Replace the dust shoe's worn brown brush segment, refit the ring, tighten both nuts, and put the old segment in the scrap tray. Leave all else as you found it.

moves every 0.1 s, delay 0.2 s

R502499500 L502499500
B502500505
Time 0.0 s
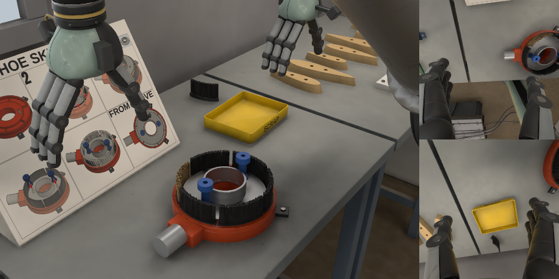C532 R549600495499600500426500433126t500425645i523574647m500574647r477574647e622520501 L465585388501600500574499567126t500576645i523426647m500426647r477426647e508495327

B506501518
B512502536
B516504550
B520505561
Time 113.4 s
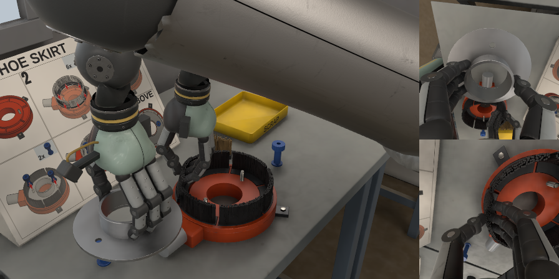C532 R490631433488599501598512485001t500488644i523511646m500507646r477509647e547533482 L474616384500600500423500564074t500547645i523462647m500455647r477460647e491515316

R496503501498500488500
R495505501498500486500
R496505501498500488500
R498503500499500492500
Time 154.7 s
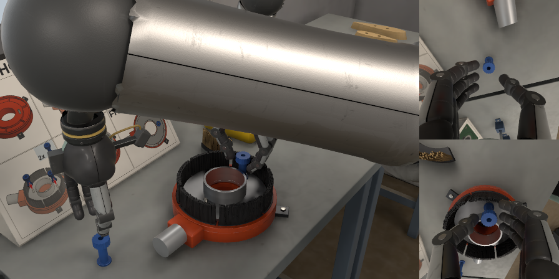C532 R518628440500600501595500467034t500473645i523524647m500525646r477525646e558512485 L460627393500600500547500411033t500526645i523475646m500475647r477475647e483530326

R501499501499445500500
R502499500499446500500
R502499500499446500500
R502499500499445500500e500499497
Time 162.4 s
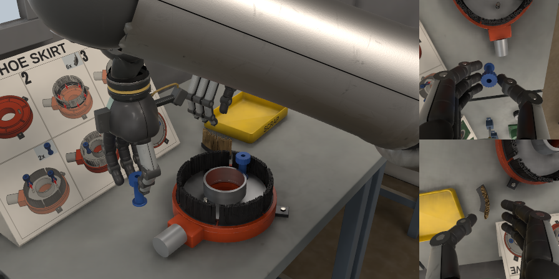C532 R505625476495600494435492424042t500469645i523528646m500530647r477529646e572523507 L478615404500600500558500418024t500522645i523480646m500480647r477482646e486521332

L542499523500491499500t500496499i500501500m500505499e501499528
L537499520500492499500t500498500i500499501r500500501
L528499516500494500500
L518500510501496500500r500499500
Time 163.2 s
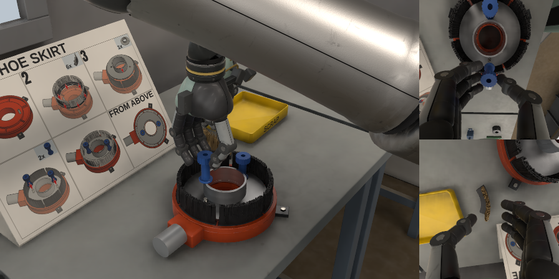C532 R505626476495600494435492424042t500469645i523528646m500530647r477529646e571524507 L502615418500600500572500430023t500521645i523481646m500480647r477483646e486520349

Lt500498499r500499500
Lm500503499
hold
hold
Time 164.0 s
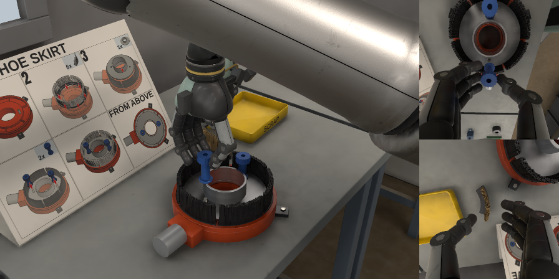C532 R505626476495600494435492424042t500469645i523528646m500530647r477529646e571524507 L502615418500600500571500430024t500521645i523480647m500480647r477482646e486520349

L501520498501516501500
L501516498501511501500
L501510499501505501500
L501508500
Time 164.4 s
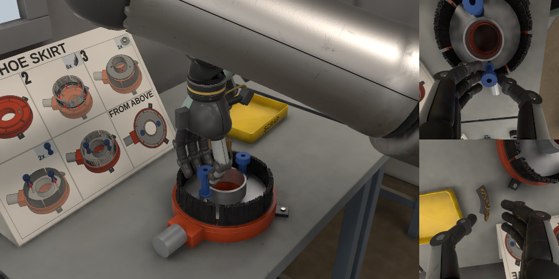C532 R505626476495600494435492424042t500469645i523528646m500530647r477529646e571524507 L502623418499600501554502416024t500522646i523480647m500480647r477482646e485524350

L501507500
L501506499500498500500e500502503
L500505499500495499500
L501503500499491499500
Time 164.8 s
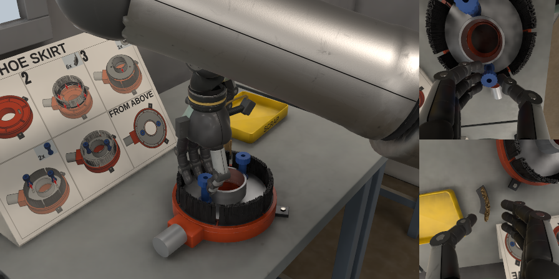C532 R505626476495600494435492424042t500469645i523528646m500530647r477529646e571524507 L502627418498600502552503415024t500522646i523480646m500480647r477482646e484526350

L501501500498488499500
L501500499499491499500t500498499
hold
hold
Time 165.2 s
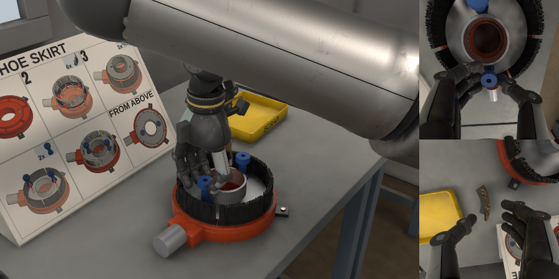C532 R505626476495600494435492424042t500469645i523528646m500530647r477529646e571524507 L502628418500600500563500423024t500522645i523480646m500480647r477482646e484527352

L501500499500503500500t500497499i500501500m500504499r500501500
L501500499500507500500t500491497i500504499m500507498r500504499
L501500499500518500500t500484494i500508498m500511497r500508498
L501500499500529500500t500479491i500510496m500514495r500510496e503494504
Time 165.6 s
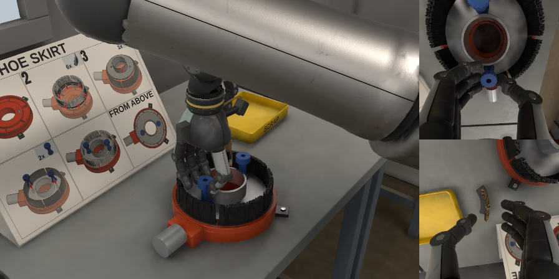C532 R505626476495600494435492424042t500469645i523528646m500530647r477529646e571524507 L502629418500600500562500421024t500521645i523480646m500480647r477482646e484527352

L501500499500540501500t500482493i500507498r500507498
L500499500500548501500t500486494i500503499m500514496r500503499
L500499501500551500500t500490497i500499501m500513497r500499501e504492505
L501499501499553500500t500493498i500496501m500512497r500497501
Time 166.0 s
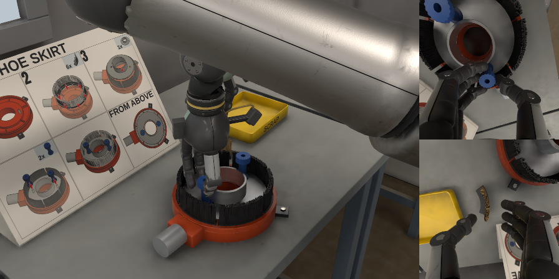C532 R505626476495600494435492424042t500469645i523528646m500530647r477529646e571524507 L502629417500600500518500402021t500517644i523489644m500478647r477491643e485525352

L501499501500553501500t500496499i500495502m500510498r500495502
L501500501500552501500t500497499i500495502m500509498r500495502e505492505
L502500500500552500500t500498499i500496501m500508498
L502499500499552501500m500507499r500497501
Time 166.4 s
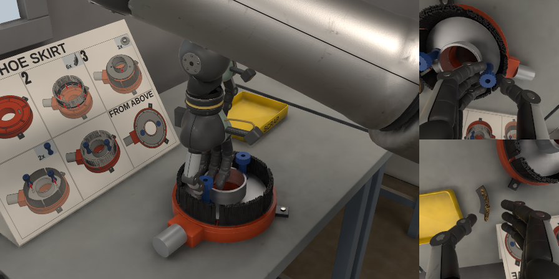C532 R505626476495600494435492424042t500469645i523528646m500530647r477529646e571524507 L502629418500600501443500418022t500519645i523486645m500479647r477488645e486521353

L501500500500553501500t500497499i500498500e505490506
L501500499500553501500t500494498m500507498r500499500
L501500499500552501500t500492498i500501500m500508498r500501500
L501500499499552500500t500491497i500502499m500509497r500502499e506492506
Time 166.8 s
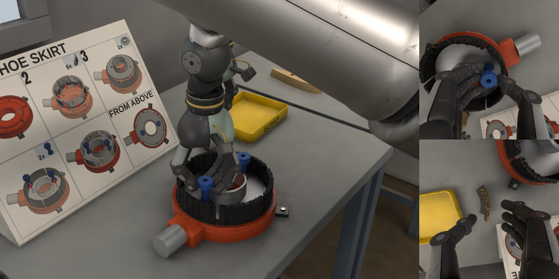C532 R505626476495600493435492424042t500469645i523528646m500530647r477529646e571524507 L502629418500600501402500482023t500521645i523483646m500480648r477485646e489517355

L501500499499552500500t500490496i500503499
L501500499500552501500t500491497i500502500
L502499499500552501500
L502499499500553501500t500491497m500510497r500501500e500500501
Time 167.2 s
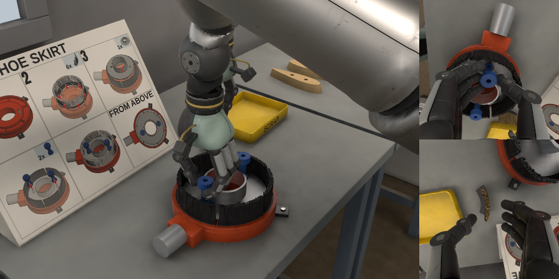C532 R505626476495600494435492424042t500469645i523528646m500530647r477529646e571524507 L502629418500600500417500556022t500520645i523484645m500480647r477486645e491513357

L501500499500552500500
L501500499500552500500t500491497m500509497e499502500
L501499499500553501500t500492498m500508498e499502500
L501500499500553501500t500493498i500499500r500499500
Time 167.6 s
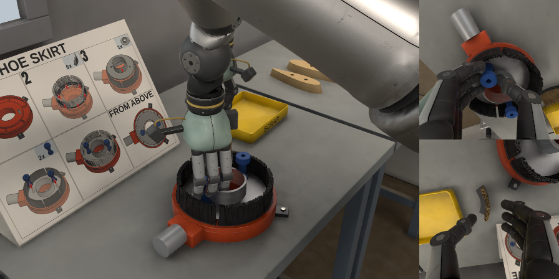C532 R505626476495600494435492424042t500469645i523528646m500530647r477529646e571524507 L502629418500600500490500600022t500520645i523485646m500480647r477487645e492512357

L501500499500552500500t500494498e498503500
L501499498500552500500i500498500m500507498r500498500
L501500499500552500500t500495499
L501500499500553501500m500508498e498502500
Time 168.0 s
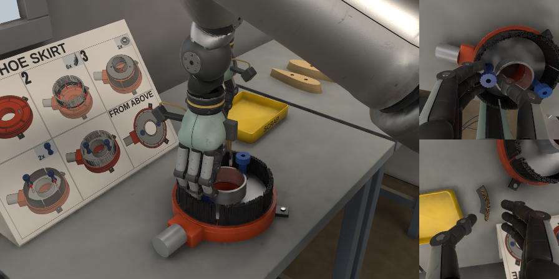C532 R505626476495600494435492424042t500469645i523528646m500530647r477529646e571524507 L502629418500600500564500577022t500520645i523484646m500480647r477486645e492512357

L501499499501552501500t500493498i500501500m500509497r500501500
L500500499500552500500t500492497m500510497
L500500499500553500500
L501500500500549501500t500493498m500508498
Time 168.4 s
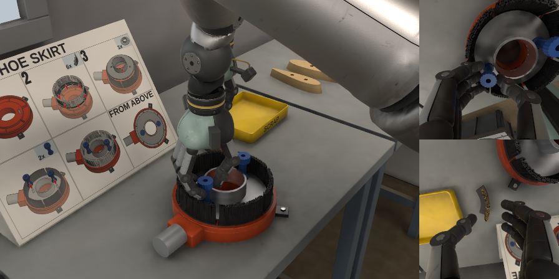C532 R505626476495600494435492424042t500469645i523528646m500530647r477529646e571524507 L502629418500600500599500510022t500520645i523484646m500480647r477486645e493511358

L501500499500531501500t500494498i500499500r500499500
Lt500495498m500508498
Lm500508498
Lt500495499
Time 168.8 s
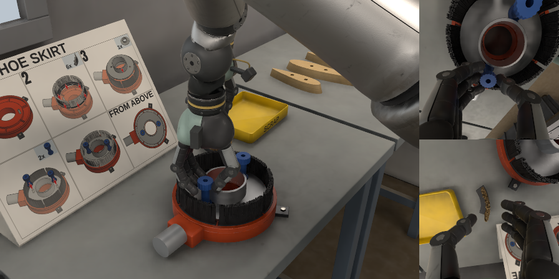C532 R505626476495600494435492424042t500469645i523528646m500530647r477529646e571524507 L502629418500600500593500464022t500520645i523484646m500479647r477486645e494508359

Lt500496499m500507498
L500499500500495500500t500499500m500502500
L500499500500487499500t500500499m500499500
L501500500500473499500t500501500i500499500r500499500
L501500499500460500500m500499500
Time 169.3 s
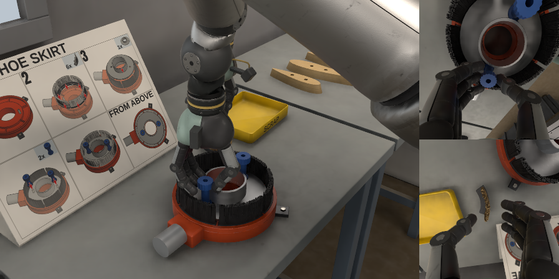C532 R505626476495600494435492424042t500469645i523528646m500530647r477529646e571524507 L502629418500600500594500466023t500520645i523483646m500479647r477485645e494508359

L500500499500453500500t500501500i500498500m500499500r500498500e494509496
L501499499501449500500t500503500i500496500m500497500r500496500
L501499499500449500500t500506499i500494500m500496499r500493500
L501499499500449500500i500494501m500497499r500493501
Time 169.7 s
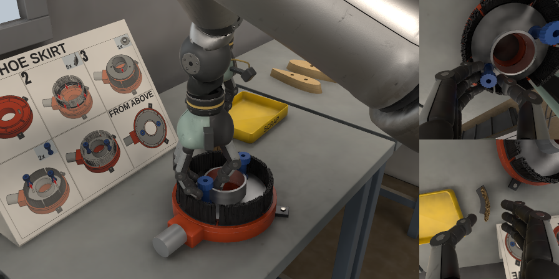C532 R505626476495600494435492424042t500469645i523528646m500530647r477529646e571524507 L502629418500600500598500519026t500522645i523482646m500478648r477485645e492512357

L500500499500448500500t500503500m500499499r500494501e494509498
L501500499500448500500
L501499499500448500500
L501499500501449499500i500499500
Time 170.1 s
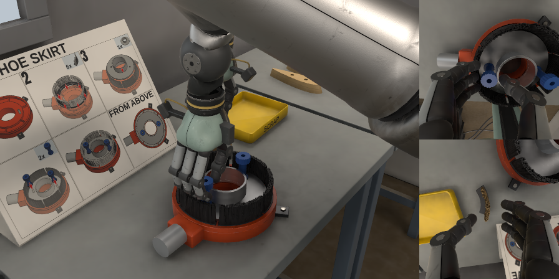C532 R505626476495600494435492424042t500469645i523528646m500530647r477529646e571524507 L502629418500600500557500582034t500527645i523476646m500474647r477478646e489516355

L501500500501449499500e496509498
L501500499500448500500r500499500
L501499499500448500500
L501499499500449500500
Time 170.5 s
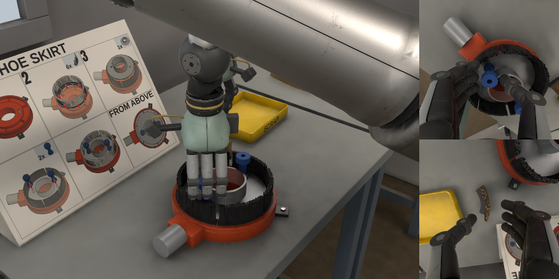C532 R505626476495600494435492424042t500469645i523528646m500530647r477529646e571524507 L502629418500600501483499599034t500527645i523475646m500475647r477476646e487520353

L501500499500449499500e496510499
L501500499500449499500
L501499499500448500500
L501499499500448500500e497508499
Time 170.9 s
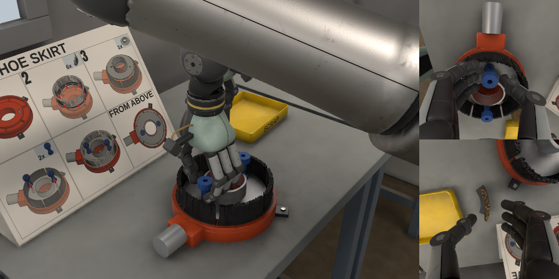C532 R505626476495600494435492424042t500469645i523528646m500530647r477529646e571524507 L502629418500600500419500559034t500527645i523475646m500475647r477475646e485524352

L501500499500449500500
L501500500500449500500
L501499500500448500500e500501502
L501499500500449499500e502494502
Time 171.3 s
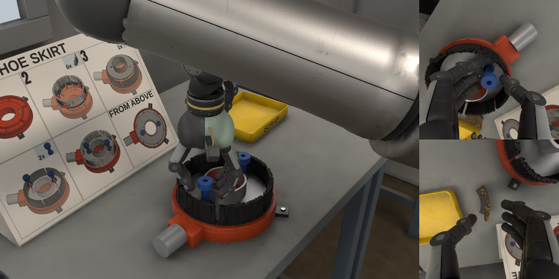C532 R505626476495600494435492424042t500469645i523528646m500530647r477529646e571524507 L502629418500600500401500485034t500527645i523475646m500475647r477475646e484528352

L501499499500448499500
L501499499500448500500e497506498
L501500499500449500500e500498500
L501500499500449500500e501496501
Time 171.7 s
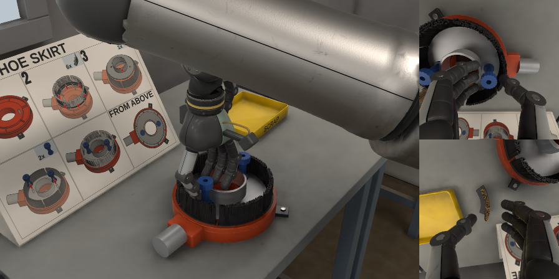C532 R505626476495600494435492424042t500469645i523528646m500530647r477529646e571524507 L502629418500600500440500420034t500527645i523475646m500475647r477475646e484528352

L501499500500448500500
L501499500501448500500e498508500
L500500499501448500500
L501499498500452500500
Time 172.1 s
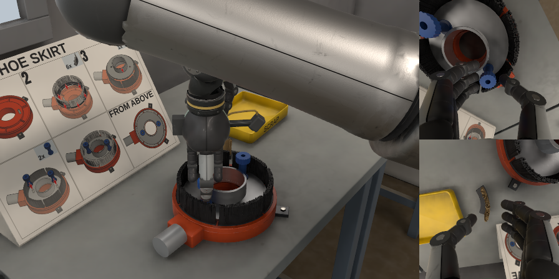C532 R505626476495600494435492424042t500469645i523528646m500530647r477529646e571524507 L502629418500600499512499401034t500527645i523475646m500475647r477475646e484529352

L501499499500470500500
hold
hold
L501499499500500500500
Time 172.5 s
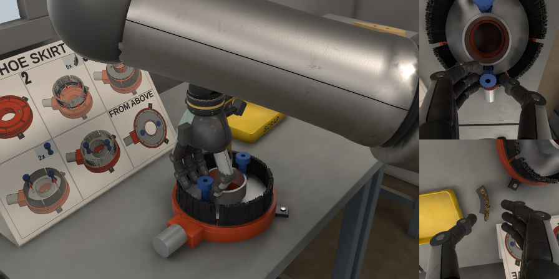C532 R505626476495600494435492424042t500469645i523528646m500530647r477529646e571524507 L502629418500600500570500428034t500527645i523475646m500475647r477475646e483532351

hold
Lt500498500i500501500m500502500r500501500
L500498500t500495500i500505500m500505500r500504500
L500498501500502500500t500495500
L501498500500503500500t500495500i500505500m500505500r500504500
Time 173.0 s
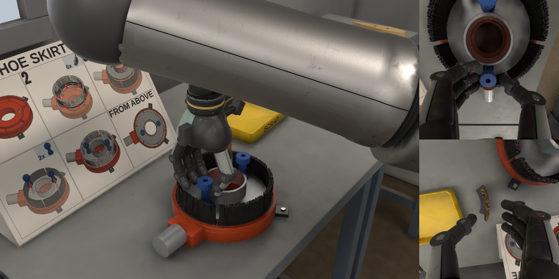C532 R505626476495600494435492424042t500469645i523528646m500530647r477529646e571524507 L502629418500600500571500429033t500526645i523476646m500475647r477475646e482532351

L501499499500506500500t500495500i500504500m500504500r500504500e501496501
L501499499500517500500t500497499i500501500m500502500r500501500
L501499500500529500500t500490496i500504499m500506498r500504499
L501499500500540500500t500482492i500507497m500510496r500507497
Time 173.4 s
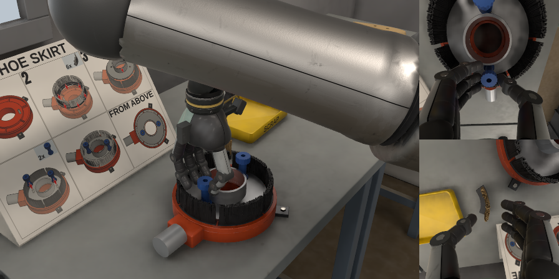C532 R505626476495600494435492424042t500469645i523528646m500530647r477529646e571524507 L502628418500600500560500420024t500521645i523481646m500479647r477481646e483530352

L501499500500549500500t500481492i500509497m500512496r500508497e503492502
L501499500500552500500t500481492i500508498m500513496r500507498
L501498501500553500500m500515495
L502498501500554500500t500483493m500516495r500503500e504490504
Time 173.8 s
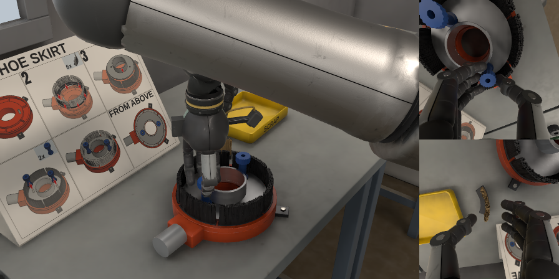C532 R505626476495600494435492424042t500469645i523528646m500530647r477529646e571524507 L502629418500600499507499400021t500518644i523488644m500479647r477487644e484528352

L502499502500553501500t500485494r500501500
L503498501500552501500t500487496i500499501m500513497r500499501
L503498501500553500500t500490497i500497501m500511497r500498501e504490504
L503499501500553500500t500492497i500496501m500510497r500497501
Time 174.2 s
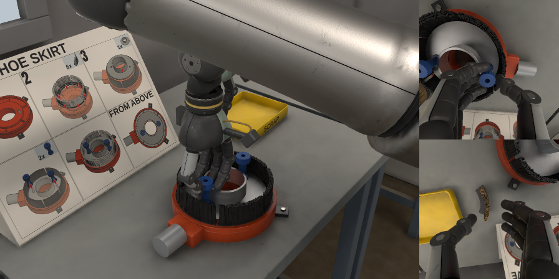C532 R505626476495600494435492424042t500469645i523528646m500530647r477529646e571524507 L501629418499600500434499425021t500518644i523492643m500478647r477490643e485525353

L503499500500553500500t500494498i500496501m500508498r500496501
L503499499500554500500t500496498i500496501m500507498r500495501e506490505
L503499499500553500500t500496499i500496501r500496501
L503499499500553501500t500494498i500498501m500508498r500498501
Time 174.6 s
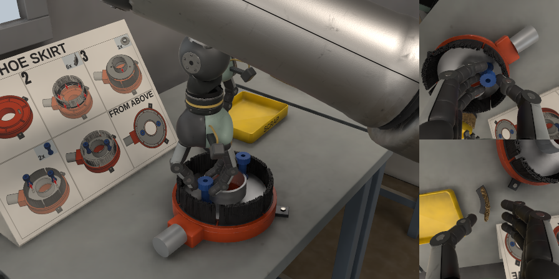C532 R505626476495600494435492424042t500469645i523528646m500530647r477529646e571524507 L502629418500600500400500494022t500519645i523488645m500479647r477487645e487521354

L502499499499554501500t500491497i500501500m500509498r500501500
L502499499499553500500t500487495i500503499m500510497r500503499e507490507
L501499499500552500500
L501499498500553500500t500489496
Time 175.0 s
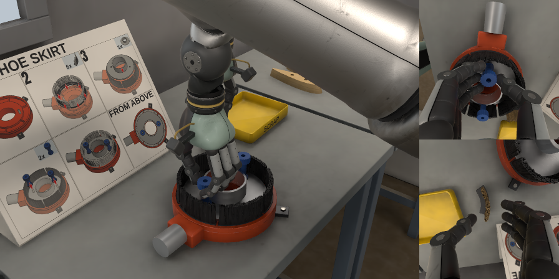C532 R505626476495600494435492424042t500469645i523528646m500530647r477529646e571524507 L502629418500600500427500568022t500520645i523486645m500480647r477485645e489516356

L501499498500553501500t500491497r500500501e507490506
L501499498500553501500i500499500m500510497
L501499498500553500500t500492498r500499501e500500501
L500499498500553500500t500493498m500508498
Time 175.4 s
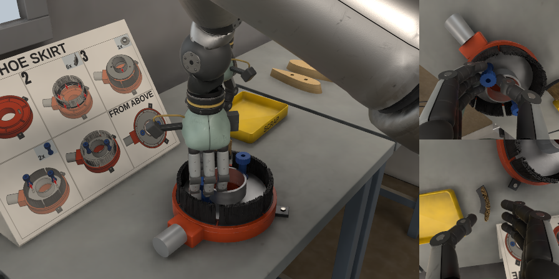C532 R505626476495600494435492424042t500469645i523528646m500530647r477529646e571524507 L502629418500600500496500600022t500519645i523488645m500479647r477486645e492512357

L500499498500553500500i500499501r500499500e498503499
L500499499500553501500t500494498i500498501m500507498r500498500e498503500
L500499499500552501500t500495498
L500499499500553501500t500496499i500498501m500506499e499502500
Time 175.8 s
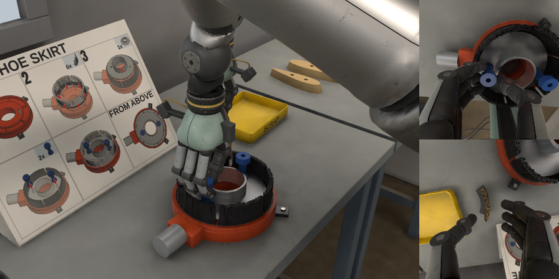C532 R505626476495600493435492424042t500469645i523528646m500530647r477529646e571524507 L502629418500600500569500572022t500520645i523487645m500479647r477486646e492511357

L500499499500553500500m500506498r500498500
L500500500500553500500t500494498m500507498r500499500
L500499500500549500500
L501499500500531500500i500501499r500501500
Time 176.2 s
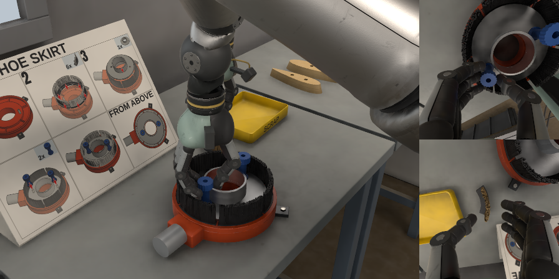C532 R505626476495600494435492424042t500469645i523528646m500530647r477529646e571524507 L502629418500600500600500492023t500520645i523485646m500480647r477483646e493510358

Lt500493498m500507498
Lm500508498
hold
L500499500501499500500t500494498m500506498
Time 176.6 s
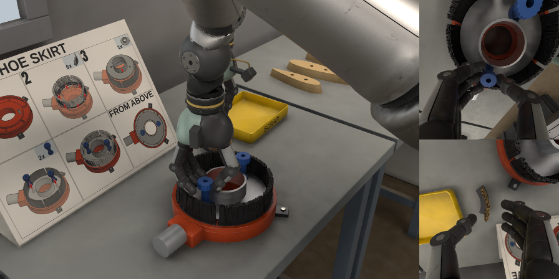C532 R505626476495600494435492424042t500469645i523528646m500530647r477529646e571524507 L502629418500600499594499465023t500520645i523486645m500479647r477484646e494509359

L500499500501495500500t500498499m500502499
L501499500500487500500t500501500m500499500r500499500
L501499500500473500500i500499500
L500500500500460500500t500501500i500498500m500499500r500498500
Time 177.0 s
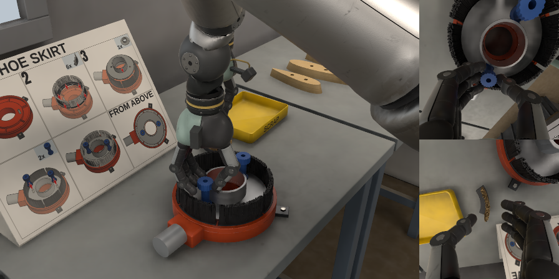C532 R505626476495600494435492424042t500469645i523528646m500530647r477529646e571524507 L502629418501600500596500474024t500521645i523486645m500479647r477484646e493510358

L501500499500452500500t500501500m500499500r500498500
L501500499500449500500t500503500i500496500m500497500r500496500
L501500499500449500500t500506500i500493501m500495500r500494501e494509498
L501499499500449500500t500504500i500492501m500497500r500494501
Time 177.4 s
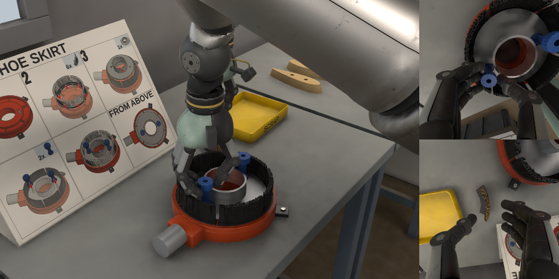C532 R505626476495600494435492424042t500469645i523528646m500530647r477529646e571524507 L502629418500600500595500531027t500522645i523484645m500478647r477482646e491513357

L501499499500448500500
L501500499500448500500m500501499r500497500
L501500499500449500500e495509498
L501499499500449500500i500499500r500499500
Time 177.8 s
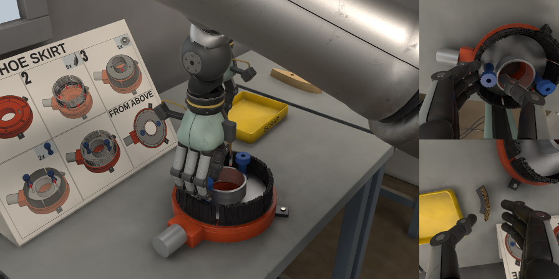C532 R505626476495600494435492424042t500469645i523528646m500530647r477529646e571524507 L502629418500600500547500588034t500526645i523477646m500474647r477477646e489517355

L501499499500449500500
L501500499501449500500e496509498
L500500499501448500500
L501499499500448499500
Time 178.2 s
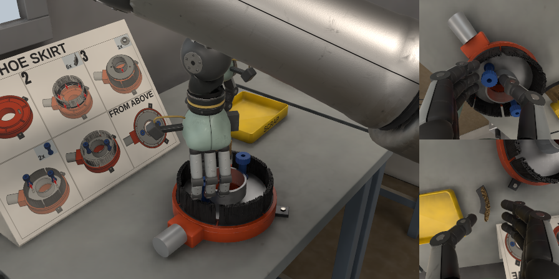C532 R505626476495600494435492424042t500469645i523528646m500530647r477529646e571524507 L502629418499600500472500596033t500526645i523476646m500475646r477475646e487521354

L501499499500448499500
L501499500500448500500e497508500
L501499500500449500500
L501500499500449500500
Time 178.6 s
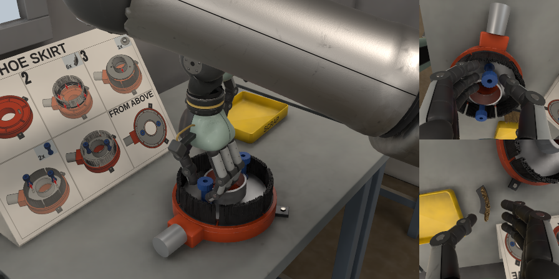C532 R505626476495600494435492424042t500469645i523528646m500530647r477529646e571524507 L502629418500600500413500549033t500527645i523476646m500475646r477475646e485525352

L501500499500449500500e497508500
L501499499500449500500e501497502
L501499500500448500500e501497502
L501499500500449500500
